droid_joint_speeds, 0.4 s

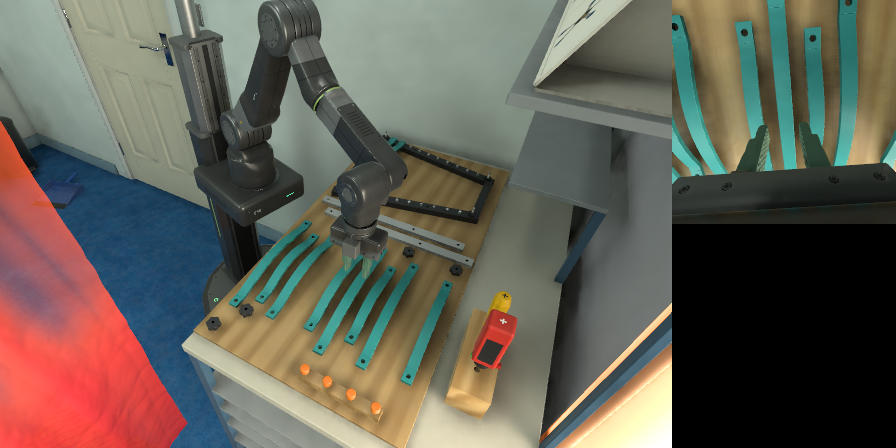R joints 4 46 69 0 65 68, 633 -107 99, -1 1 -100, 95 30 0, 34. Torso joints 484. Base. Camera 1010 -538 745, -53 52 -67, 69 72 1

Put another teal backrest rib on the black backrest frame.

[0.02, 0.02, -0.04, 0.00, 0.02, -0.02, 0.69, 0.000, 0.000, 0.000, 0.000]
